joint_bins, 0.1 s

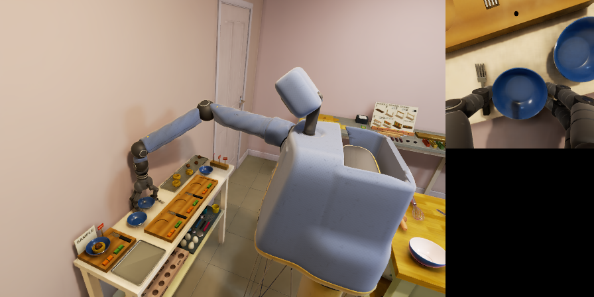R joints 94 19 -115 80 -67 7 84, 864 -71 33, -1 0 -100, 37 93 0, 93, tips 0 -59 176, 15 56 178, -15 56 178. Torso joints 777. Base. Camera 74 839 994, 30 -84 -46, -93 -36 5

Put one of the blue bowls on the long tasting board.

128 128 128 128 128 128 128 126 128 124 129 128 130 129 128 130 129 128 128 128 128
